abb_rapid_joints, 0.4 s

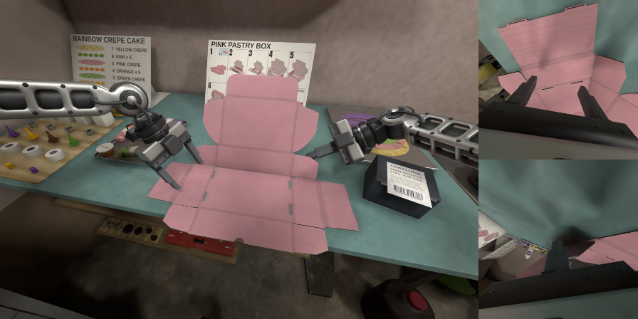R joints 84 37 -98 63 -35 61 -123, 562 -116 43, 1 79 -62, -78 -38 -50, 0. L joints 112 60 -120 109 -67 60 -76, 425 210 51, 4 -38 -93, 91 -38 19, 80. Torso joints 307. Base. Camera 123 16 388, 74 14 -66, 18 -98 0
T_ROB_R: MoveAbsJ [84.3,37.0,-98.3,62.9,-35.5,61.4,-122.7], vmax, fine, tool0;
T_ROB_R: g_MoveTo 0.0;
T_ROB_L: MoveAbsJ [111.7,60.4,-120.3,108.9,-67.2,59.6,-75.9], vmax, fine, tool0;
T_ROB_L: g_MoveTo 79.9;
Set_torso [307.1];
Set_base [0.0,0.0,0.0];

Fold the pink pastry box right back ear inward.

T_ROB_R: MoveAbsJ [87.0,39.1,-100.3,70.5,-48.1,56.0,-144.4], vmax, fine, tool0;
T_ROB_L: MoveAbsJ [111.9,44.6,-119.0,111.2,-81.3,60.6,-85.5], vmax, fine, tool0;
T_ROB_L: g_MoveTo 83.0;
Set_torso [309.0];
